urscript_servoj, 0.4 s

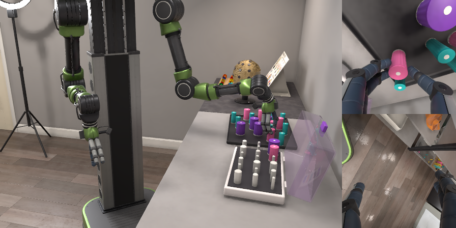R joints 0 -27 125 0 -108 0, 335 -219 32, 49 0 -87, 87 0 49, 126, tips 0 -75 146, 12 74 147, -12 74 147. L joints 40 10 94 -33 -80 -108, 440 589 70, 20 7 -98, -33 94 0, 27, tips 0 23 146, 12 -22 147, -12 -21 147. Torso joints 622. Base. Camera 1506 -439 636, -85 40 -33, 43 90 0
servoj([-0.0035, -0.4795, 2.1822, 0.0051, -1.8824, 0.0070]) # right
rq_move(0) # right
set_thumb([0.000, -0.075, 0.146]) # right
set_index([0.012, 0.074, 0.147]) # right
set_middle([-0.012, 0.074, 0.147]) # right
servoj([0.7014, 0.1726, 1.6482, -0.5831, -1.3886, -1.8809]) # left
rq_move(200) # left
set_thumb([0.000, 0.023, 0.146]) # left
set_index([0.012, -0.022, 0.147]) # left
set_middle([-0.012, -0.021, 0.147]) # left
set_torso([0.622])
set_base([0.000, 0.000, 0.0000])

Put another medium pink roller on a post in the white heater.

servoj([0.5612, 0.2476, 1.7272, -0.6004, -1.5495, -1.9185]) # left
rq_move(234) # left
set_thumb([0.000, 0.009, 0.141]) # left
set_index([0.012, -0.011, 0.144]) # left
set_middle([-0.012, -0.011, 0.143]) # left
set_base([0.000, 0.000, -0.0004])
